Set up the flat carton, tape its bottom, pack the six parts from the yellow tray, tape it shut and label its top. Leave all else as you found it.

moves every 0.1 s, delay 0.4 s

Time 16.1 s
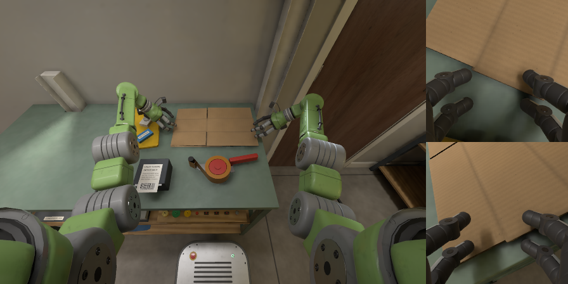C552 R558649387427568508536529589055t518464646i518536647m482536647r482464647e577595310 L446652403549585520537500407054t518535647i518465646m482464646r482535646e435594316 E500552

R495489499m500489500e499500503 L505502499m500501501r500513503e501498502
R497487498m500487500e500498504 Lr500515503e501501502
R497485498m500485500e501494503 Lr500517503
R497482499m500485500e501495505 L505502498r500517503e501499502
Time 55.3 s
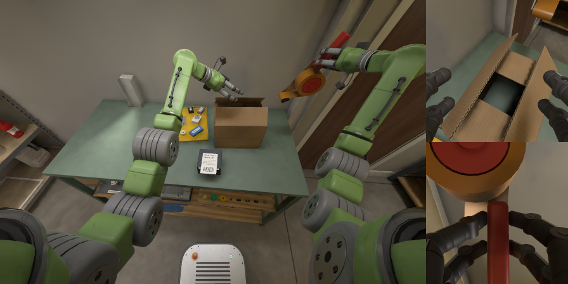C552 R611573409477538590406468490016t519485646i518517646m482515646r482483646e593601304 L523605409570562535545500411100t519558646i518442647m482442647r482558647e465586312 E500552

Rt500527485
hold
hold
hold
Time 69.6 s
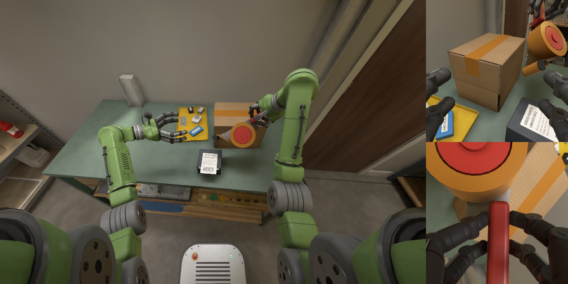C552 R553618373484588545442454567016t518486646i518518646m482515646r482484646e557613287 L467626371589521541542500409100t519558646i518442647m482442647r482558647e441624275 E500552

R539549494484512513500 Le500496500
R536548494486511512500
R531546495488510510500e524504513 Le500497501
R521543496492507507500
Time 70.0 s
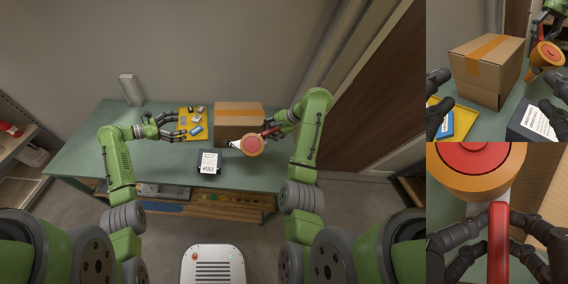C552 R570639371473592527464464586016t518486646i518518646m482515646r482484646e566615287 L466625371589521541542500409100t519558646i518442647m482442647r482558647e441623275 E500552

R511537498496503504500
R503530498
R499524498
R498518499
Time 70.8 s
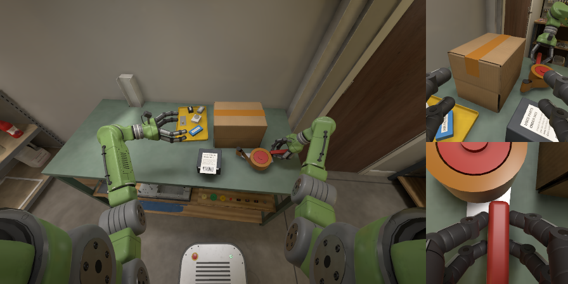C552 R588676368457590511488483598015t518486646i518518646m482515646r482484646e578620293 L466625371589521541542500409100t519558646i518442647m482442647r482558647e441622274 E500552

hold
hold
R498499498500500499500
L500500499
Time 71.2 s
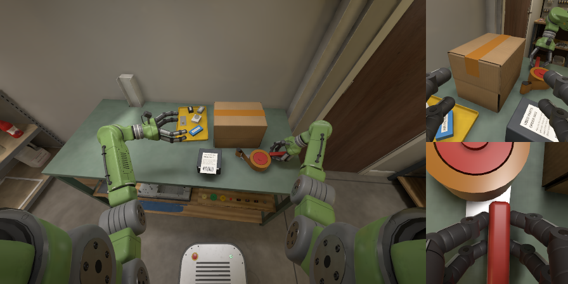C552 R588680368457589511488482598015t518487646i518518646m482515647r482484646e578621293 L466625371589521541542500409100t519558646i518442647m482442647r482558647e441622275 E500552

R499499499
hold
hold
hold
R499500499500500501500t500513494i500481493m500482493r500518492
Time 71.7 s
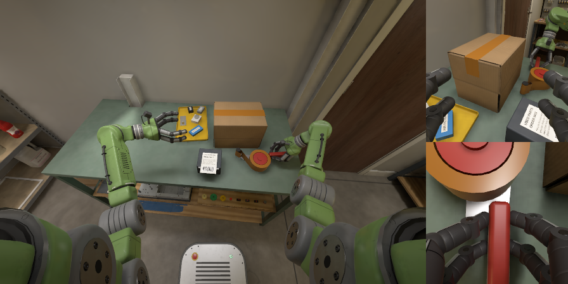C552 R588680368457590511488483598015t518487646i518518646m482515647r482484646e578621293 L467625371589521541542500409100t519558646i518442647m482442647r482558647e441622275 E500552

R500500499t500499500i500499500m500499500r500501500
Ri500501500m500501500r500499500
R500499499501500499500t500499500i500501500m500501500r500499500
Rt500498500i500501500m500501500r500499500
Rt500497499i500501499m500502499r500498499
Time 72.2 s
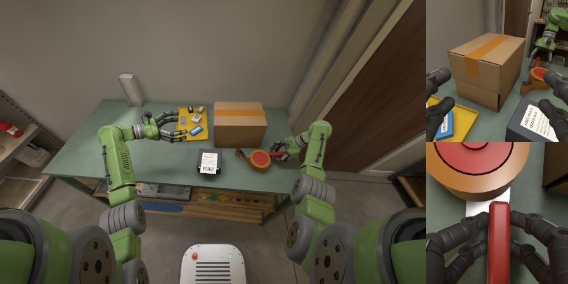C552 R588680368456589510489483598016t519487646i518519647m482516647r482483646e579620294 L467625371589521541542500409100t519558646i518442647m482442647r482558647e441622275 E500552

Rt500491500i500507499m500509499r500492499
Rt500485501i500514499m500514500r500487500
Rt500482501i500517500m500517500r500483501
Rt500486501i500511500m500513500
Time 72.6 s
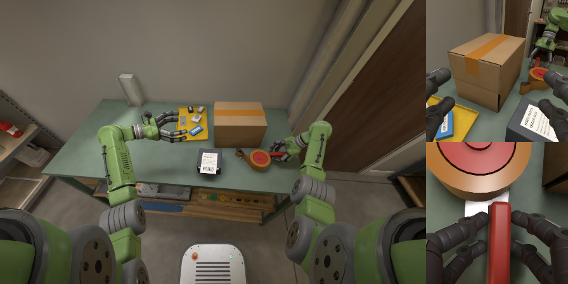C552 R588680368456589511489482598022t519484646i518522647m482518647r482480647e579621293 L467625371589521541542500409100t519558646i518442647m482442647r482558647e441622275 E500552

Ri500504500r500493500
hold
hold
hold
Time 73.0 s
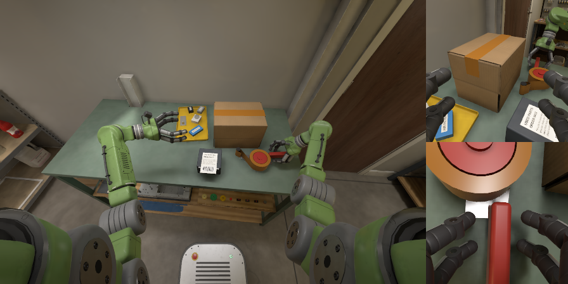C552 R588680368456589511489482598054t519467646i518536647m482533647r482466647e579621293 L467625371589521541542500409100t519558646i518442647m482442647r482558647e441622275 E500552

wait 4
R501496498
R504490497
R508483497
R511476496
R515469495
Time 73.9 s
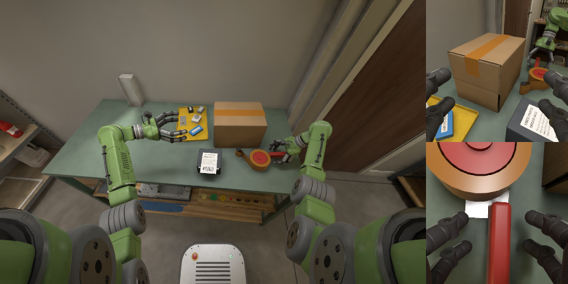C552 R588680368456589511489482598060t519462647i518538646m482538647r482462647e579621293 L467625371589521541542500409100t519558646i518442647m482442647r482558647e441622275 E500552

R518462494
R515467495
R508483497
hold
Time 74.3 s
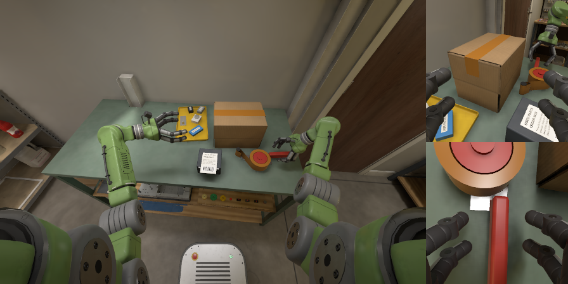C552 R592672367456589511489482598060t519462647i518538646m482538647r482462647e580618293 L467625371589521541542500409100t519558646i518442647m482442647r482558647e441622275 E500552

R499499500
hold
R496486500501499501500t500502500i500497500m500497500r500503500 L497497499504501501500t500494500i500505500m500504500r500495500
R492461502503498503500t500508498i500488498m500488498r500512498 L492492498511503504500t500489500i500510500m500510500r500489500
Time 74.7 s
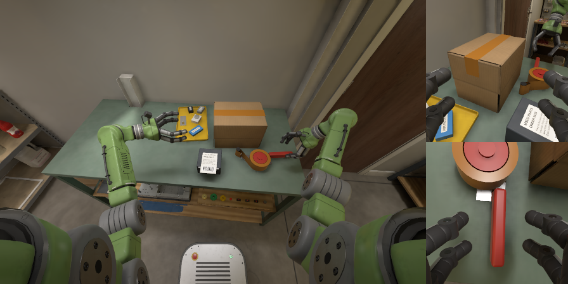C552 R597661366456589511489482598060t519462647i518538646m482538647r482462647e583612294 L467625371589521541542500409100t519558646i518442647m482442647r482558647e441622275 E500552

R488443505504497504500t500503500i500497500m500497500r500503500e501474506 L488488497516504505500t500489500i500511500m500511500r500488500
R486438505505497505500t500499500m500501500r500499500 L487486497518505505500t500493500i500511500m500511500r500488500
R485438506505496505500t500497501i500504501 L487487498518505505500t500496500i500511500m500511500r500488500
R484439507506495506500 L487487499518505506500t500496500i500511500m500511500r500490500
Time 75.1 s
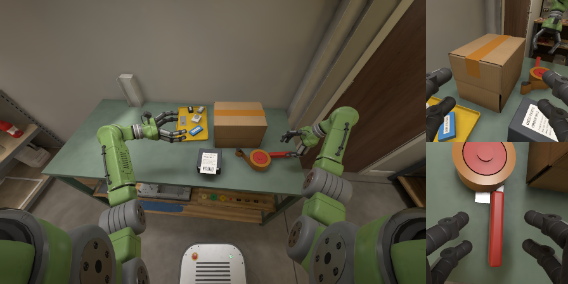C552 R596657366455589512488481597058t519463647i518537646m482536647r482463647e583610294 L466624371589520541541505409094t519555647i518445647m482444647r482555647e440622275 E500552

R481441509507495508500 L488487499518505506500t500494500i500505500m500505500r500495500
R478443509508494509500 L488487498518505505500t500493500i500504500m500504500r500497500
R473450510511492511500 L488487498518505505500
R466462511514491514500 L488487498518505505500t500499500i500501500m500501500r500499500
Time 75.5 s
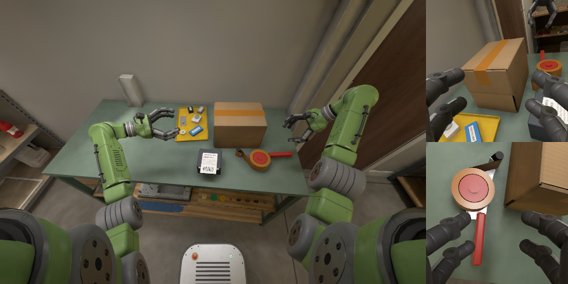C552 R590631370449584516485473595054t519464647i518535646m482534646r482465646e583598295 L461619371590517539533532411070t518545647i518458647m482458647r482540647e438622277 E500552

R460477511517489517500 L488487498518505505500t500495499i500509498m500509498r500491498
R455490510520487520500 L488487498518505506500t500498500i500501500m500501500r500499500
R454502507521486522500 L488487498518504506500t500495499i500506499m500506499r500494499
R457509503522486523500 L488487498518504505500t500500501i500497501m500497501r500504501
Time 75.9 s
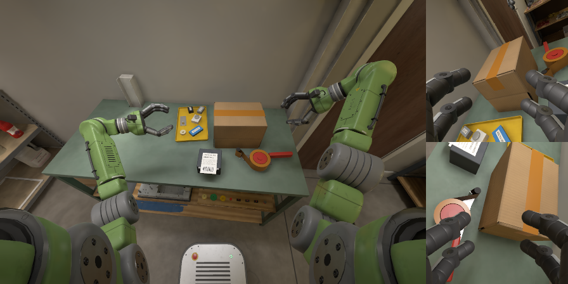C552 R580608374435573521480457588055t519464647i518535647m482535646r482465646e583584297 L455614370592514537523558422058t518538647i518463647m482463647r482536647e434620280 E500552

R461508499522487523500 L488487498518505505500m500497500
R464501494522488523500 L488487498518505506500
R474496493517491519500 L491490498514504505500i500498500
R488497495509495510500 L496495498
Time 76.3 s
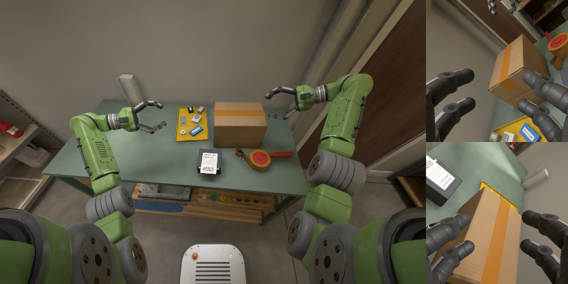C552 R560604379414544524482428567055t519464647i518535647m482535646r482465646e580592297 L450608370593512534512578439050t518534646i518468646m482468646r482531646e431618283 E500552

L499498499
hold
R501500499
hold
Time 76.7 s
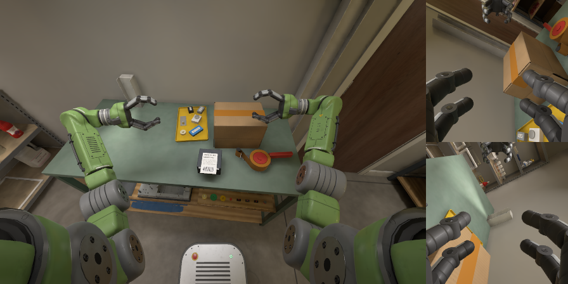C552 R547604377402511517497410543055t519464647i518535647m482535646r482465646e576603296 L446604370594512531503591458054t518535647i518465647m482464646r482535647e427616287 E500552

hold
R498500498 L501499498
hold
hold
L501500499
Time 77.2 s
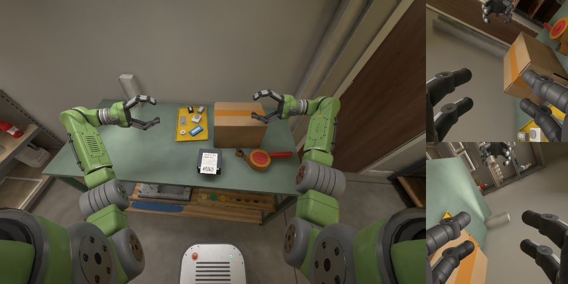C552 R546604377402510517497409542055t519464647i518535647m482535646r482465646e576604297 L446604370594512531503590457055t518535647i518464647m482464646r482535647e427615287 E500552

hold
B501500500
B506494498
B516485494
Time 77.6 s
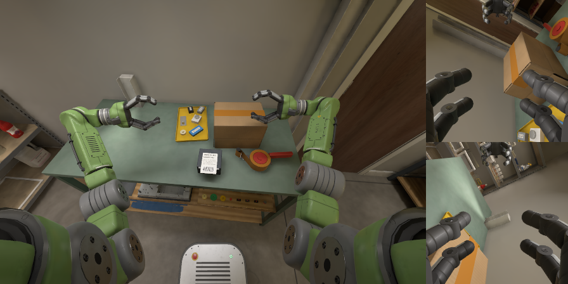C552 R546604377402511517497409542055t519464647i518535647m482535646r482465646e576604296 L446604370594512531503590457055t518535647i518464647m482464646r482535647e427616287 E500552

B527474489
L507500504 B535466485
B540461483
B541460482
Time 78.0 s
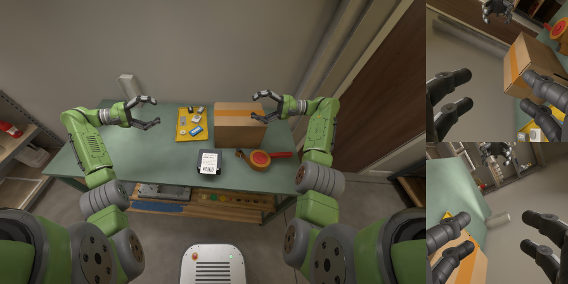C552 R546604377402511517497409542055t519464647i518535647m482535646r482465646e577604297 L447604370594511531503591458055t518535647i518464647m482464646r482535647e428616288 E500552

B538464483
B531470486
B522479491
L494498493501500499500 B510490496
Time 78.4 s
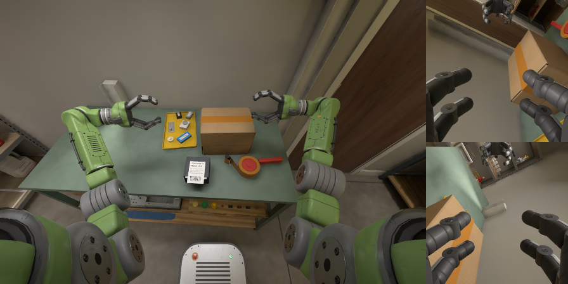C552 R547604378402511517497409542055t519464647i518535647m482535646r482465646e577604297 L447604370594512531503590457055t518535647i518464647m482464646r482535647e428616288 E500552

hold
hold
hold
hold
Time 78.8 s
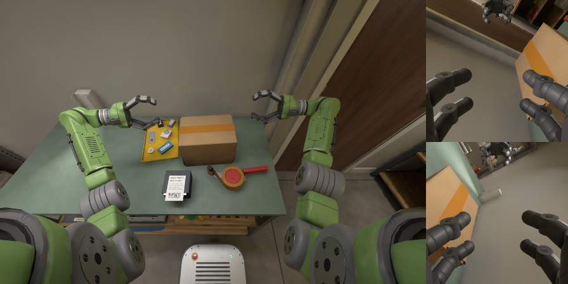C553 R545605376402510517498409542055t519464647i518535647m482535646r482465646e573604293 L445604368594512531502590457055t518535647i518464647m482464646r482535647e425616284 E500552

hold
hold
hold
L499498496
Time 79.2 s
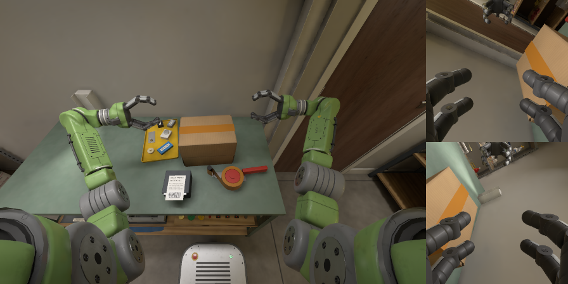C552 R546603377402511517497409542055t519464647i518535647m482535646r482465646e577604297 L446603370595511531503591458055t518535647i518464647m482464646r482535647e428616288 E500552

hold
hold
R500502499 L500502500
R501508500e500507502 L501508500e500507502
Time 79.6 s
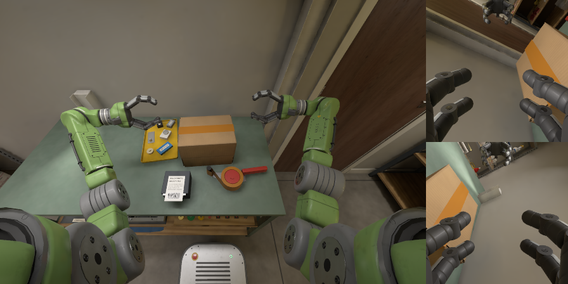C552 R546604377402510517497409542055t519464647i518535647m482535646r482465646e575604296 L446604370595511531503590457055t518535647i518464647m482464646r482535647e426616286 E500552

R501515500e500515502 L501514500e500515501
R500520499e500520501 L501520499e500520501
R500523498e500521501 L500524498e500521501
R500522498e500521501 L500523498e500521501
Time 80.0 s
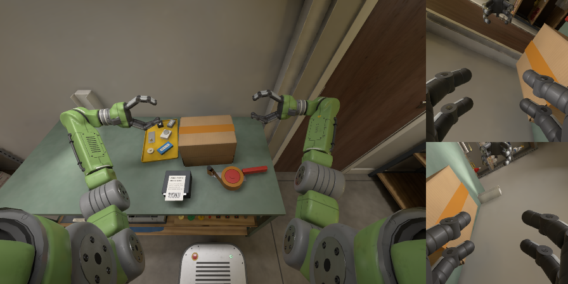C552 R546604377402511517497409542055t519464647i518535647m482535646r482465646e576604297 L446604370594511531503591458055t518535647i518464647m482464646r482535647e427616287 E500552

R500521498e500521502 L500521498e500521501
R500520499e500520502 L500519499e500520502
R500520499e500520502 L500519499e499520502
R500519499e500520502 L500519499e500520502
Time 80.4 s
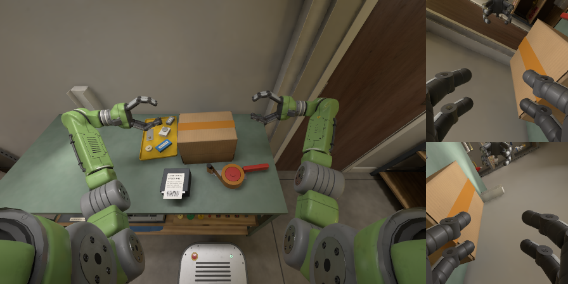C552 R546605377402511517497409542055t519464647i518535647m482535646r482465646e576604296 L446605370595511531503591458055t518535647i518464647m482464646r482535647e427616287 E500552

R500520499e500520501 L500520499e500521501
R500520498e500520501 L500520499e500521501
R500518498e500520501 L500519498e500520501
R500518499e500520502 L501519498e500519501
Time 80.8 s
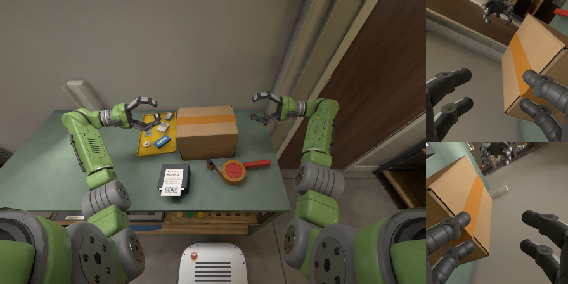C552 R546606377402511517497409542055t519464647i518535647m482535646r482465646e576605296 L446605370595511531503591458055t518535647i518464647m482464646r482535647e427616287 E500552

R500518499e500519502 L500518499e500519501
R500514499e500517502 L500514499e499517502
R500507499e500511502 L500506499e499511502
hold
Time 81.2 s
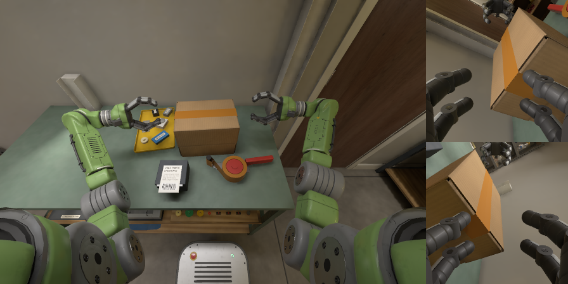C552 R546606377402511517497409542055t519464647i518535647m482535646r482465646e576604296 L446605370594511531503591458055t518535647i518464647m482464646r482535647e427616287 E500552

hold
hold
hold
R499502499502500500500 L502503499502500500500
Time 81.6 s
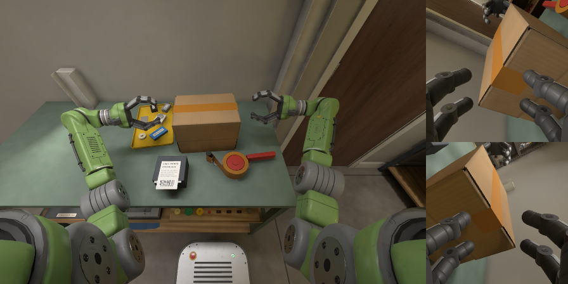C552 R546604377402511517497409542055t519464647i518535647m482535646r482465646e576604296 L446604370594511531503590458055t518535647i518464647m482464646r482535647e427616287 E500552

R491513498511500501500 L508513500511500501500
R483524497521500502500 L515523500521500502500
R480530497525500502500 L518529500525501502500
R481528497524500501500 L518528501525501501500
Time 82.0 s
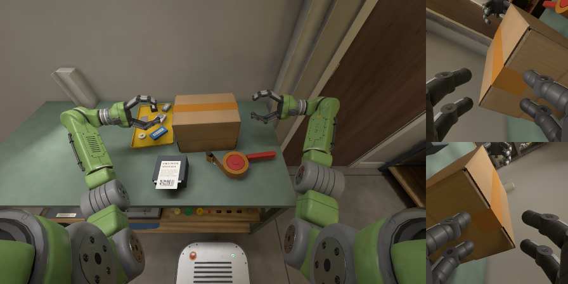C552 R546604377402511517497409542055t519464647i518535647m482535646r482465646e576604297 L446604370594511531503591458055t518535647i518464647m482464646r482535647e427616287 E500552

R484520498517501501500 L515521501518500501500
R488512498510500501500 L512512500510500501500
R491506498 L509505499
R493502498501500500500 L508503499
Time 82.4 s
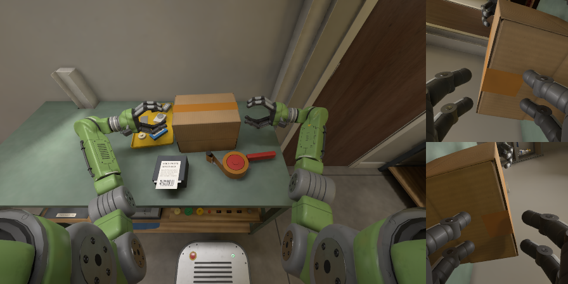C552 R540613377402504518499402518055t519464647i518535647m482535646r482465646e572612294 L452612370595505532501598482055t518535647i518464647m482464646r482535647e431622284 E500552

R496501498
hold
Lt500501500
hold
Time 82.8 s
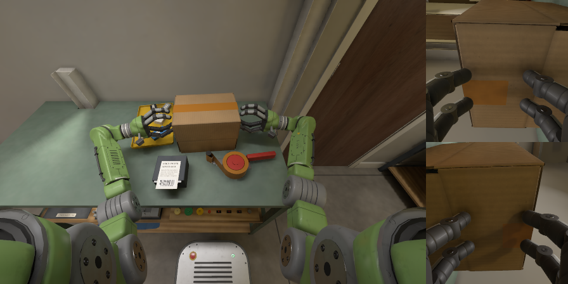C552 R534619376402500519500400500055t519464647i518535647m482535646r482465646e570617292 L457619371595500532500600500055t518535647i518464647m482464646r482535647e434626283 E500552

R497497499 L503497499i500502501
R497481499 L503481500499499500500
R497463500497501500500i500500501 L503463501497499500500t500501500
R497457503489503499500t500501500 L503457503489498500500
R497461506481504499500 L504461507481497500500
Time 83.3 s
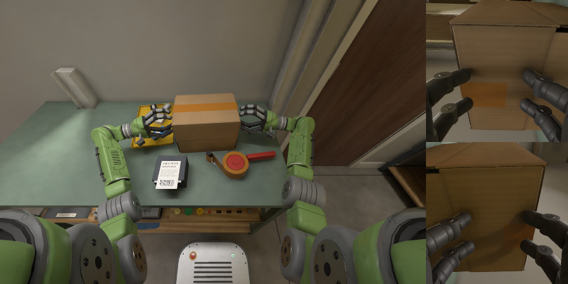C552 R534619376402500519500400500055t518465647i518536646m482535646r482465646e569617292 L458619371595500532500600500055t518535647i518464646m482464646r482535647e434627283 E500552

R498468509474505498500i500502501 L504468512474496500500i500499501
R498475512469506497500t500502499 L504475515468495501500t500499500
R498483513467506496500i500503501 L504483516466495501500
R498489513467506495500 L504488516467496502500i500498501
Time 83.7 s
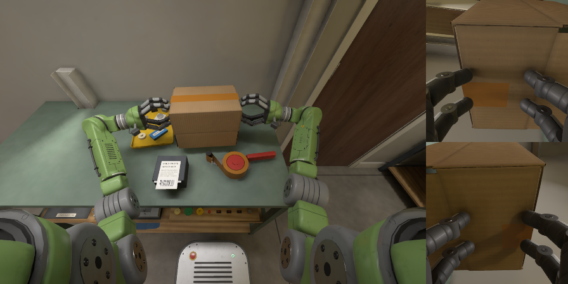C552 R534606378402503521499401511055t519463647i518534646m482535646r482465646e569614292 L457605372594503534501599489055t518537647i518466646m482464646r482536647e433623284 E500552

R498495513467506494500t500502500e500468517 L504494516467496503500e499483514
R499501513467505494500i500504501 L504501515466496504500i500497501
R498507512467504493500i500504501 L504509515466498504500
R498514511467504492500i500504501e500481527 L504515515466498504500i500497501
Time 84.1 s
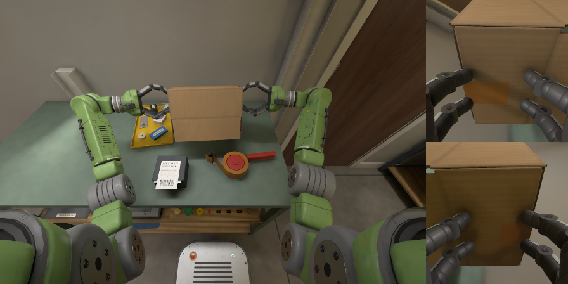C552 R535597383404518524498416554054t518464646i518534646m482535646r482465646e570605296 L458597379592519534503584446054t518536647i518466646m482464646r482536647e431613291 E500552

R499520511467503492500t500500501i500503502e500489530 L505521514467499505500
R499526510468503492500i500503502e500489532 L505527513468499505500
R498531507473502493500t500499501e499491529 L505533509473500505500e501469527
R497536504479501495500t500499500 L504537505479501504500
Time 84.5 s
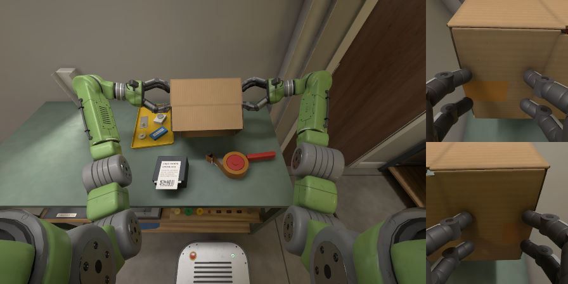C552 R536600389408536517497451587053t518466646i518535646m482535646r482465646e571592304 L458600385590537524504548412055t518536647i518465646m482464646r482536647e430603301 E500552

R497534500488500497500e498494512 L505534501488501502500e501500515
R496528498t500499500i500501501 L505528498
R496520497t500499500 L504520497i500500502
R497512497501499499500 L503512497501501501500
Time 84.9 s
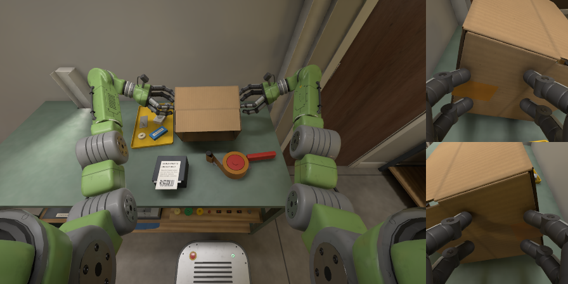C552 R537613392412548501497493600055t518466647i518537647m482535646r482465646e572587315 L458613390587548506503507400056t518536647i518463646m482464646r482536647e429589312 E500552

R501505497507499499500 L499505497507501501500
R506499498516499500500i500500501 L494499497516502501500i500501501
R507497496526497503500i500499499 L494497496526503499500i500501500
R504496493534495506500i500498499 L497495494534505496500i500501499
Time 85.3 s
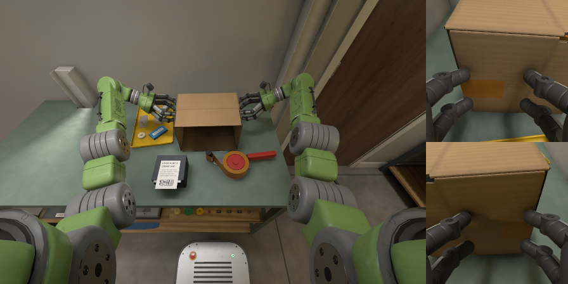C552 R537623393413549498498499600056t518465647i518537647m482535646r482465646e572586319 L458623390587549503503500400057t518536647i518463647m482464646r482536647e429590315 E500552

R501496492538494507500 L499496492538506495500i500501499
R500496493539494507500 L500496493539506495500
R501497494539494507500 L500497494540506495500
R501497494539494508500 L500497495540506495500
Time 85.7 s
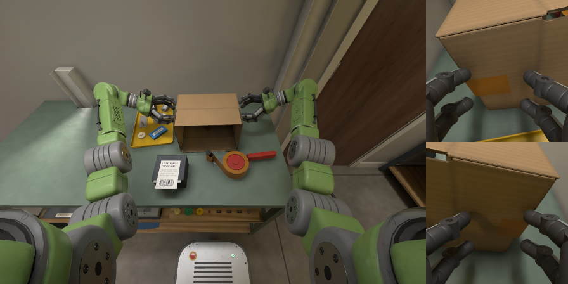C552 R539623393412546510495470595056t518464647i518536647m482535646r482465646e572595313 L456623390588546514501529404056t518536647i518464648m482464646r482536647e429598310 E500552

R500497495539494508500 L500497495540506495500
R500497495539494507500 L501497494539506495500
R497497495536495506500 L503497495537505496500
R494497496531497505500 L506497497532503498500
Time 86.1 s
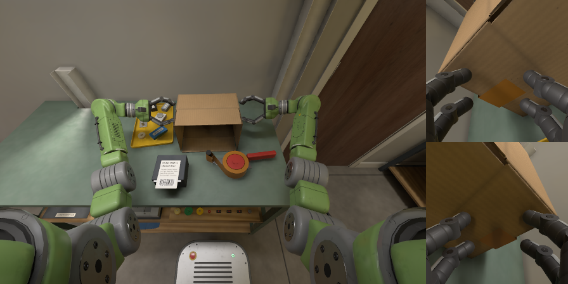C552 R539621391406527523493422563056t518464647i518536647m482535646r482465646e572610304 L456621388592526528497578437055t518536647i518465647m482464646r482536647e429613301 E500552

R491498497520498502500 L509498498519502499500
R491499498 L509498498507501500500
L506499499502500500500
R497500499500500500500
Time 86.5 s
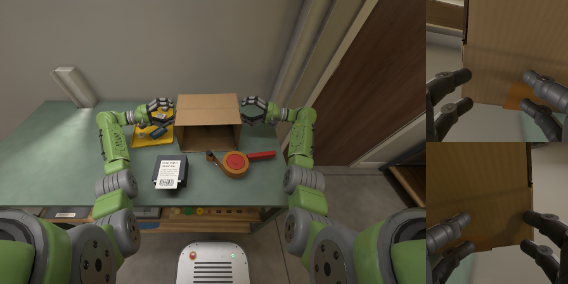C552 R538619389403504524499401512056t518464647i518536647m482535646r482465646e573617301 L457619387596504529500599488055t518536647i518465647m482464646r482536647e429619298 E500552

R497500499
hold
R497497499 L504496499
R497481499499500499500 L504480500499500501500i500499501
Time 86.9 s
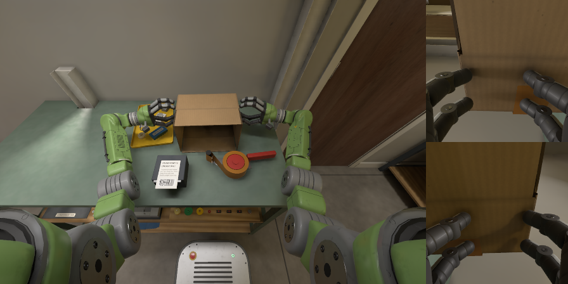C552 R536619389403500523500400500055t518464647i518536646m482535646r482465646e572619301 L459619386596499528501600500054t518535647i518465646m482464646r482536647e430621298 E500552

R497465500496501499500t500501500 L504464501496499501500
R497463502489504499500 L504463503489496501500i500498501
R497471504481507498500 L503471504480493501500t500499500
R498480506473509497500 L503480507473491501500i500497501
R498489507468511496500i500502501 L503489508469490503500
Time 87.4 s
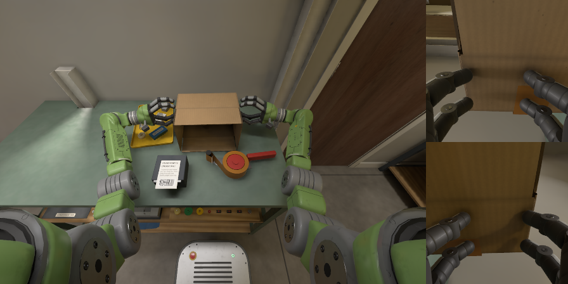C552 R536616389403500523500400500055t518464647i518535646m482535646r482465646e572618301 L459615386596500528500600500054t518536647i518466646m482464646r482536647e430620298 E500552

R498496507467511494500 L504496508467490504500
R498501506467510492500i500503501 L504501506466490505500i500497501
R497506504466509491500t501501500 L504506504466491507500i500497501
R497511502466509490500 L503511503466492508500
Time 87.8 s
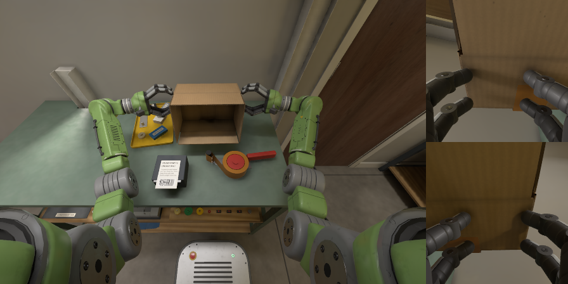C552 R536604391405508530500403526054t518464647i518534646m482535646r482465646e571615301 L459603389593509535501597474054t518536647i518466646m482464646r482536647e430616298 E500552

R497516501467508489500i500504502 L504516502466493509500i500496501
R497520500467506489500 L504521500466494510500t501500500
R497525498466504488500 L504525499466496511500i500497502
R497529497467503488500t500499500 L505530498467497511500
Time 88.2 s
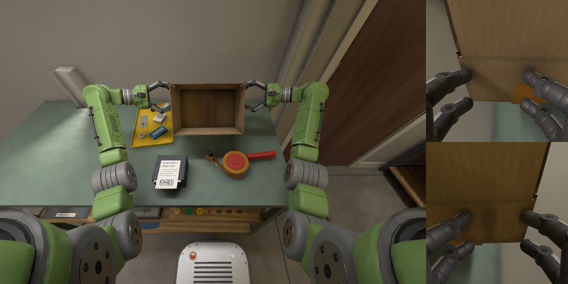C552 R537605394412533533499427568053t518465647i518534646m482535646r482465646e571608303 L459605392587533537502573432054t518535647i518465646m482464646r482536647e431610301 E500552

R497534496473502489500 L505534497472498510500
R497537495479501491500 L505537496479500508500
R496535495488500494500t500499500 L505534496488501505500t500501500i500500501
R496528496 L504528496i500501500
